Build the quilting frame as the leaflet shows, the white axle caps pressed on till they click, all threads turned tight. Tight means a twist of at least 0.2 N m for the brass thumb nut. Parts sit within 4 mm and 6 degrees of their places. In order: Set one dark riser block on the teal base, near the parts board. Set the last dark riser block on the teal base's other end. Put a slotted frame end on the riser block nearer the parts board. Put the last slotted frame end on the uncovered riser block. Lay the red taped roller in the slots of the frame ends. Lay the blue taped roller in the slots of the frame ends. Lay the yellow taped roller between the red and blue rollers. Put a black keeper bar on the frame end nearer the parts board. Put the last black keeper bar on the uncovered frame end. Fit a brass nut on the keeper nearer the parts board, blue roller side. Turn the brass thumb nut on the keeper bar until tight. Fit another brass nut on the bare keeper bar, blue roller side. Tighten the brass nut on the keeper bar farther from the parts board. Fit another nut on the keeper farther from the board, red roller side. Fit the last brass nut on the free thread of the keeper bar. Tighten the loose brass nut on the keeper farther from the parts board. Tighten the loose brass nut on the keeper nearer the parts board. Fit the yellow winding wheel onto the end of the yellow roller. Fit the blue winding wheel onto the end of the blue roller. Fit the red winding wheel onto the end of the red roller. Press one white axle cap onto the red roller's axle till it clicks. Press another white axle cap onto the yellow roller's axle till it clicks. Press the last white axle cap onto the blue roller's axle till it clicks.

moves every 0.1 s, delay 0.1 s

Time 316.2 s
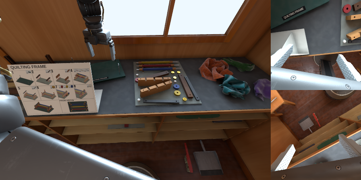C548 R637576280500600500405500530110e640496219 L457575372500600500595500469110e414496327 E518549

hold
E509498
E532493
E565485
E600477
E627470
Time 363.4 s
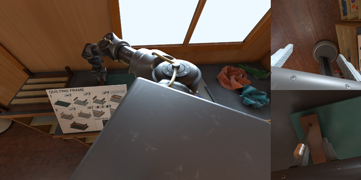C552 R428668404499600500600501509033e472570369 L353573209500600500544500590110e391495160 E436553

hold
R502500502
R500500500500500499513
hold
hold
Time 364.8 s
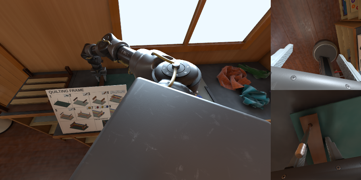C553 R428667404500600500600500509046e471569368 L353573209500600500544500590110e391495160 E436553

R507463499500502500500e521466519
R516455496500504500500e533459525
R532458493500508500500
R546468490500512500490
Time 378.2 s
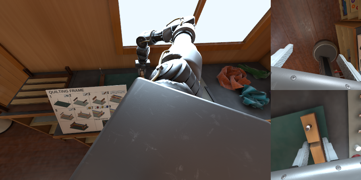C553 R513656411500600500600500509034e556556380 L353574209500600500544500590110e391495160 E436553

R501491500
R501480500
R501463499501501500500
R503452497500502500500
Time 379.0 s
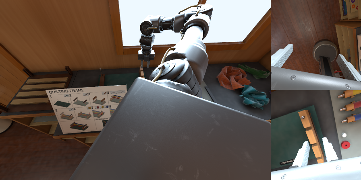C553 R519633406500600502600500499034e566545376 L353574209500600500544500590110e391495160 E436553

R547498468499520500500
R548503468499521500500
R548506467499521500500
R547507468500520501500e531481468
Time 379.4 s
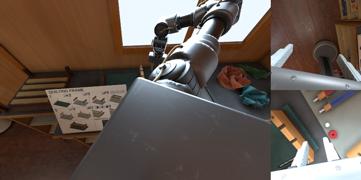C553 R538632394501600501596500472037e580532366 L353573209500600500544500590110e391495160 E436553

R548508467500520500500e532485466
R548509467500520500500
R549511467499520500500
R548512468500520500500
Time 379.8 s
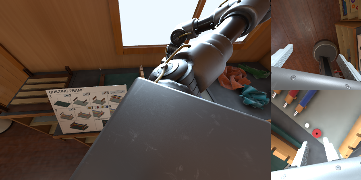C553 R557635381501600501584500446037e591526353 L353573209500600500544500590110e391495160 E436553

R547513469500520500500
R547514468500520500500e524501464
R546516468500520500500e524504463
R546518469500519500500e521508466
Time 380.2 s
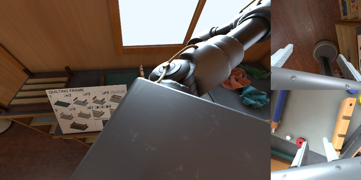C553 R576641368500600500566500425037e601524339 L353573209500600500544500590110e391495160 E436553

R545521471500518500500e519511468
R541523473499517500500e517515471
R531521478499514500500
R521515486500509500500
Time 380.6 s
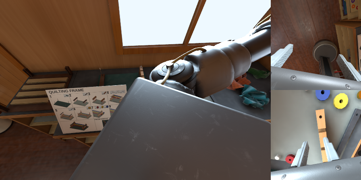C553 R594650356500600500544500410037e610530324 L353573209500600500544500590110e391495160 E436553

R510508494
hold
hold
hold
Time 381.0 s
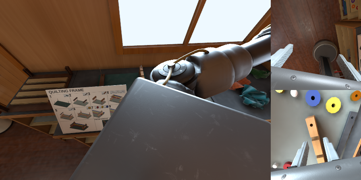C553 R597652354500600500541500409037e611531322 L353573209500600500544500590110e391495160 E436553

hold
R498505499
R496511498500501500500
R495520499
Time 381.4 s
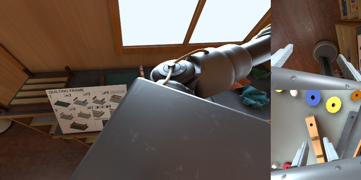C553 R596654354500600500541500409037e611533323 L353573209500600500544500590110e391495160 E436553

R496525500
R498524500
R499516500
R500508500
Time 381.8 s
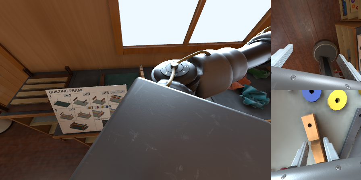C553 R595663354500600500540500408037e611540325 L353573209500600500544500590110e391495160 E436553

hold
hold
hold
R500500500500500500463
hold
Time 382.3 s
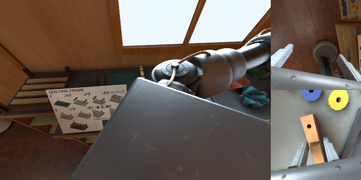C553 R595664354500600500540500408037e612541325 L353573209500600500544500590110e391495160 E436553

hold
hold
hold
hold
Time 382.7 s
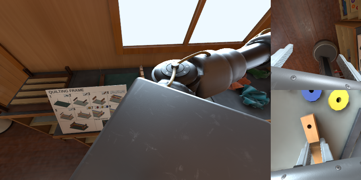C553 R595664354500600500540500408022e611541325 L353573209500600500544500590110e391495160 E436553

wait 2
R501491502
R502482507500499500500
R506474520500498500500
R509472534500497500500
R512476547500496500500e488488522
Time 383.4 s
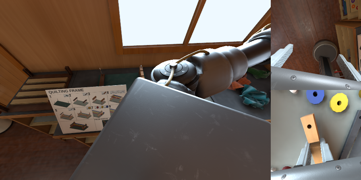C553 R596658357500600500541500409022e610536326 L353573209500600500544500590110e391495160 E436553

R514483554500495500500e487496526
R514489557500495500500
R513490557500495500500
R510490556500495500500
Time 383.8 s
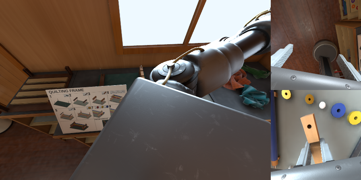C553 R601651377500600500547500412022e605533337 L353573209500600500544500590110e391495160 E436553

R508490556500494500500
R506490556500494500500
R503489558501493500500
R499488557501492499500
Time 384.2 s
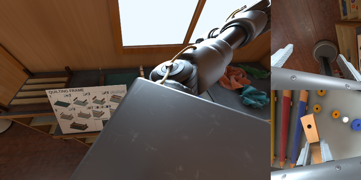C553 R604647400500600499554499416022e595536352 L353573209500600500544500590110e391495160 E436553

R494487556501491499500
R486485554500490500500
R477484550500489500500
R465484539501488500500
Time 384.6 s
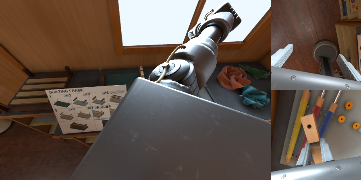C553 R602642422500600500564500423022e580542367 L353573209500600500544500590110e391495160 E436553

R455485528501488500500
R448486513500489500500e484500510
R445487501500490500500e497492501
R443487492500491501500e508483494
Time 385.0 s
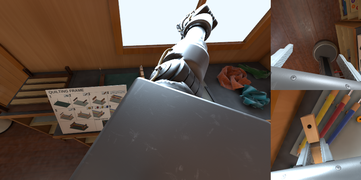C553 R583636434501600500576499436022e568545375 L353573209500600500544500590110e391495159 E436553

R444488485500491501500
R446491479499492501500
R446491476499493501500
R447493474499494501500
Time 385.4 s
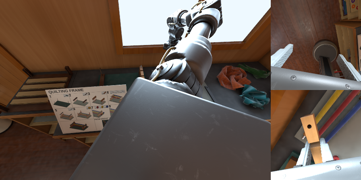C553 R564632429501600500583499444022e572539372 L353573209500600500544500590110e391495160 E436553

R448494472500494501500
R450496470499495501500
R451496469499495501500
R452497469499495501500
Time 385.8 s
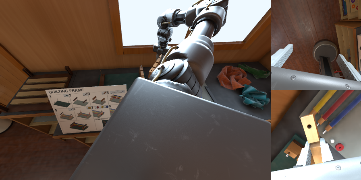C553 R543630419501600501587500451022e573537371 L353573209500600500544500590110e391495160 E436553

R455499471499496500500
R464500476499497500500
R476499484
R489499491500499501500
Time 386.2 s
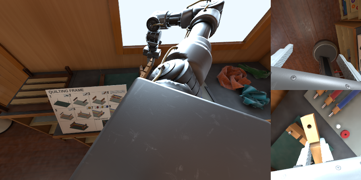C553 R525630407501600500590499456022e570540373 L353573209500600500544500590110e391495160 E436553

R496499497500499501500
hold
hold
hold
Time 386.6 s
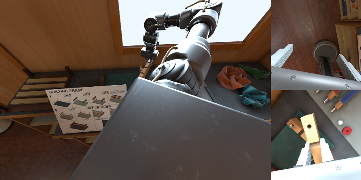C553 R523630406500600500590500457022e570540374 L353573209500600500544500590110e391495160 E436553

B500500504
B500500517
R500499499499500500500 B500500535
R498498498 L500500497 B500500552
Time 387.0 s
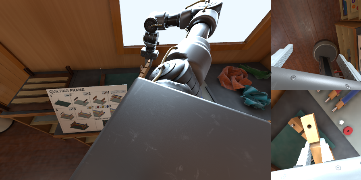C553 R523630405500600500590500457022e570540373 L353573209500600500544500590110e391495159 E436553

L498501496 B500500563
R497498498 B500500568
L499501498 B500500569
B500500562
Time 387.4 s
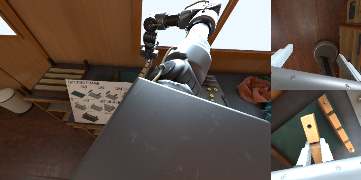C553 R523630406500600500590500457022e566540375 L353573209500600500544500590110e393495157 E436553

B500500552
L502499501 B500500538
R502499500 B500500520
hold
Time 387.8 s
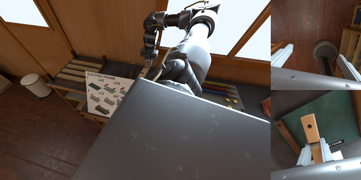C553 R523630406500600500590499457022e569540374 L353573209500600500544500590110e391495160 E436553

R503500500 L501499502
L501499502
hold
hold
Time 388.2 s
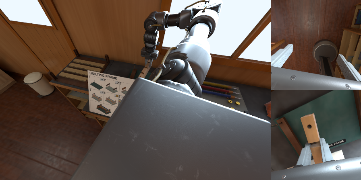C553 R523630405500600500590500457022e570540373 L353573209500600500544500590110e391495160 E436553

hold
hold
Re499495500
Re498491500
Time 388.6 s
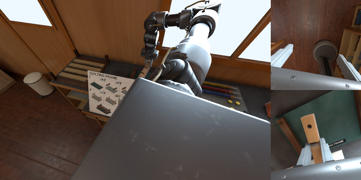C553 R523630406500600500590500457022e570540374 L353573209500600500544500590110e391495160 E436553

Re497488500
Re495485500
Re495484500
Re494483500
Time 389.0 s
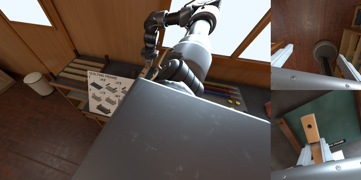C553 R523630405500600500590500457022e568534374 L353573209500600500544500590110e391495160 E436553

Re493483500
Re492483500
Re491482500
Re489481500
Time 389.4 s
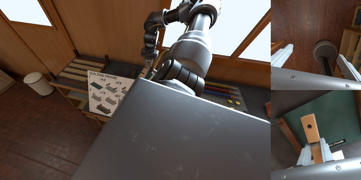C553 R523630405500600500590500457022e565529374 L353573209500600500544500590110e391495160 E436553

Re487480500
Re486480500
R499498500e484482501
R493498505500498500500e485490503
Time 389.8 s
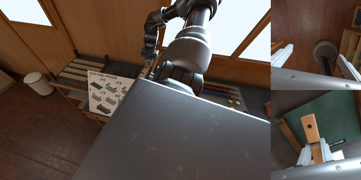C553 R523630405500600500590499457022e560522374 L353573209500600500544500590110e391495160 E436553

R484497511500495500500e481498507
R471499521500492500500e476509512
R462502527500489501500e470519516
R463506526500490501500e471521515
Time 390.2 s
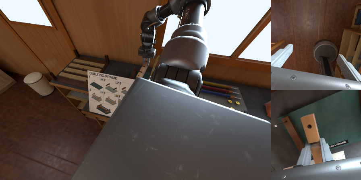C553 R515629411501600500594499465022e549523379 L353573209500600500544500590110e391495160 E436553

R472506519500492501500e473513511
R484504510e483506506
R493501503500498501500e492504503
hold
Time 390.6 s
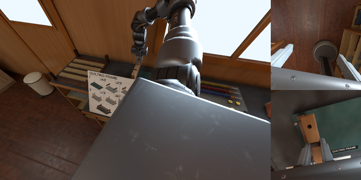C553 R506632418500600500596500474022e542527381 L353573209500600500544500590110e391495159 E436553

R501498499
hold
hold
R493500501
